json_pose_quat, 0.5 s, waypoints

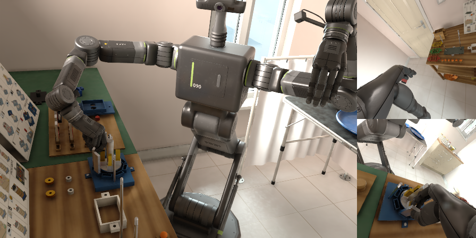R 480 -268 108, 0 1 -100, -34 94 1, 5, tips 15 36 124, 24 56 125, 6 56 124, -10 43 56, -22 42 51. L 421 395 478, 0 0 -100, -100 0 0, 96, tips 15 12 123, 21 -106 124, 4 -106 125, -13 -107 122, -28 -104 102. Base. Camera 1345 381 816, -82 -32 -47, -40 91 8
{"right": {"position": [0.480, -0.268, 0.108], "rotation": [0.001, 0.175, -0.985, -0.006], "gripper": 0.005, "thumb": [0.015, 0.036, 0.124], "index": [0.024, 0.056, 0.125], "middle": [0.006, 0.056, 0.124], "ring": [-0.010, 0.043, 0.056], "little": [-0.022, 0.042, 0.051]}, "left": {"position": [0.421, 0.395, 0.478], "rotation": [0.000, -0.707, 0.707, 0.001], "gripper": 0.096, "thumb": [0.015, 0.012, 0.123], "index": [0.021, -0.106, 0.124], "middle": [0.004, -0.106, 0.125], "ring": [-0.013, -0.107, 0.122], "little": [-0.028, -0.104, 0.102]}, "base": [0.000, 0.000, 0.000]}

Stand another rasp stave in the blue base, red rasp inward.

{"right": {"position": [0.478, -0.267, 0.105], "rotation": [0.001, 0.180, -0.984, -0.002], "gripper": 0.012, "thumb": [0.015, 0.033, 0.123], "index": [0.024, 0.060, 0.125], "middle": [0.006, 0.061, 0.124]}, "left": {"position": [0.421, 0.395, 0.477], "rotation": [0.000, -0.707, 0.707, 0.000]}}
